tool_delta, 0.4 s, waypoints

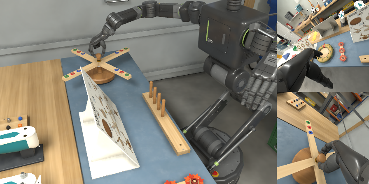R -232 697 1366, 0 100 0, -99 0 -11, 28, tips 13 25 124, 24 68 125, 7 69 125, -10 43 56, -22 42 51. L 361 468 653, 0 100 0, 70 0 71, 96, tips 15 12 123, 21 -106 124, 4 -106 125, -13 -107 122, -28 -104 102. Base. Camera 852, 0 58 82, 100 0 0

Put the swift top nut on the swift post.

R503501502500500605485t504512498i499493498m500492498r500499501l501499501 L500500500 B500500500
